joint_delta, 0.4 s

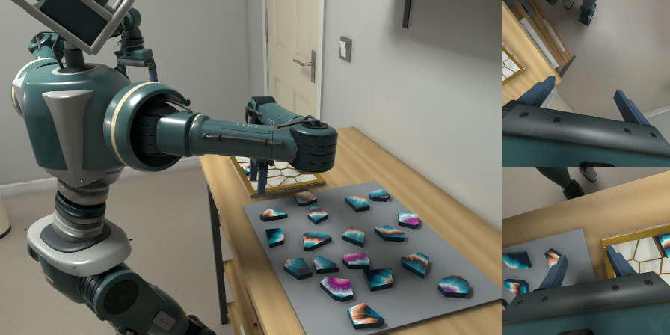R joints 81 65 -88 126 -91 87 -84, 340 -239 70, -9 5 -99, 57 82 -1, 72. L joints 113 63 -86 120 -69 105 -106, 354 254 258, 0 0 -100, -23 97 0, 110. Torso joints 404. Base. Camera -420 -891 619, 67 59 -45, 65 -76 -4

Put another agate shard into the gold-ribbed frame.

R458737498567523476274500 B500500500
